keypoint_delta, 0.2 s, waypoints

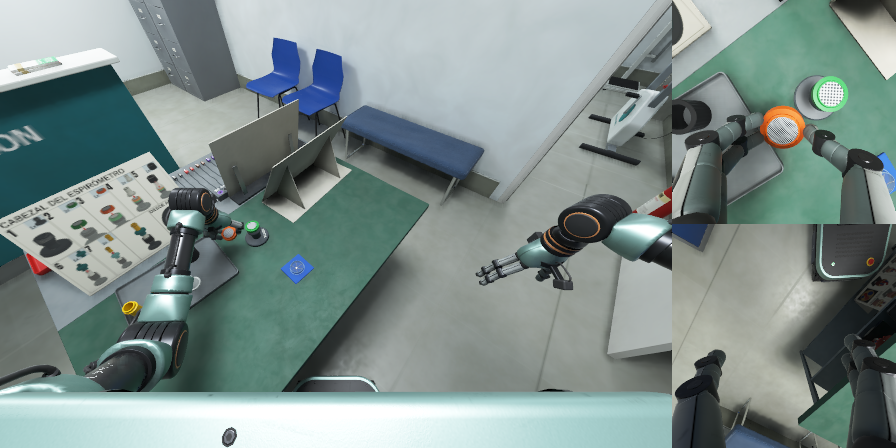R 446 546 253, 0 100 0, -100 0 0, 126, tips 0 -75 146, 12 74 147, -12 74 147. L -363 634 455, -5 95 29, 98 0 18, 42, tips 0 30 145, 12 -30 146, -12 -30 147. Base. Head 0 52. Camera 748, 0 79 61, 100 0 0

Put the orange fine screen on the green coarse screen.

R500500500500500501500500501 L522491539496511441525511451t500487497i500510498m500511498 B500500500
